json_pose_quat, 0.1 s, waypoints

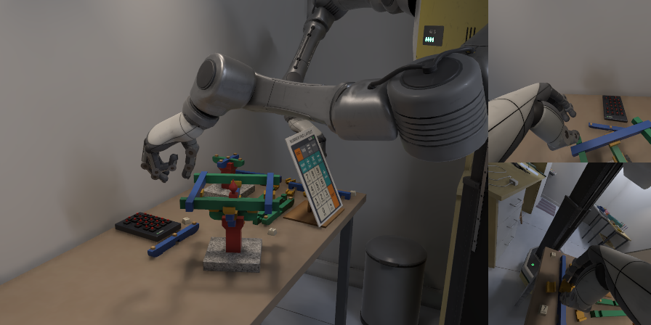R 196 -464 862, 0 1 -100, -36 93 1, 19, tips 15 31 134, 25 65 135, 7 67 135, -11 46 60. L 674 -70 1007, -14 -36 -92, -96 29 4, 25, tips 15 -30 134, 26 -71 136, 7 -72 136, -11 -43 71. Base. Camera 797 794 1288, -28 -92 -29, -96 29 0
{"right": {"position": [0.196, -0.464, 0.862], "rotation": [0.001, 0.184, -0.983, -0.003], "gripper": 0.019, "thumb": [0.015, 0.031, 0.134], "index": [0.025, 0.065, 0.135], "middle": [0.007, 0.067, 0.135], "ring": [-0.011, 0.046, 0.060]}, "left": {"position": [0.674, -0.070, 1.007], "rotation": [0.167, 0.586, -0.786, 0.102], "gripper": 0.025, "thumb": [0.015, -0.030, 0.134], "index": [0.026, -0.071, 0.136], "middle": [0.007, -0.072, 0.136], "ring": [-0.011, -0.043, 0.071]}, "base": [0.000, 0.000, 0.000]}

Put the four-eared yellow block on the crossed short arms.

{"right": {"position": [0.273, -0.508, 0.892], "rotation": [0.004, -0.027, -1.000, -0.005], "gripper": 0.005, "thumb": [0.016, 0.048, 0.130], "index": [0.024, 0.057, 0.133], "middle": [0.007, 0.059, 0.133], "ring": [-0.011, 0.045, 0.061]}, "left": {"thumb": [0.015, -0.029, 0.134], "middle": [0.007, -0.072, 0.135]}}
